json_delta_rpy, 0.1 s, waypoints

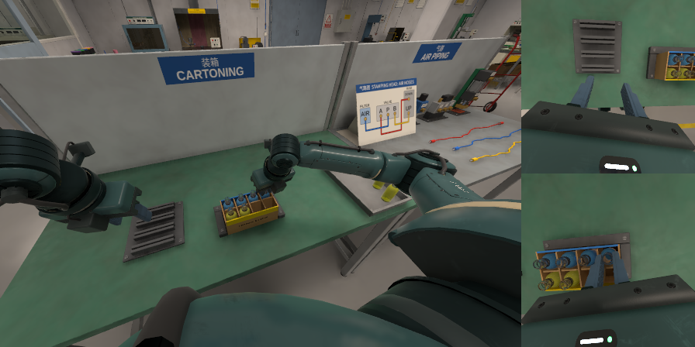R 455 -197 88, 36 4 -93, 8 -100 -1, 17. L 412 136 184, 33 -8 -94, -25 -97 0, 50. Base. Head -23 41. Camera 107 -33 497, 69 -29 -66, -39 -92 0

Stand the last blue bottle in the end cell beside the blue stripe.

{"right": {"rotation": {"roll": 0.0, "pitch": 0.1, "yaw": 0.0}, "grip": 0.27}, "left": {"position": {"x": 0.0, "y": 0.4, "z": 0.9}}, "base": {"forward": 0.1, "left": 0.5, "turn_left": 0.0}, "head": {"pan": 0.1, "tilt": 0.0}}
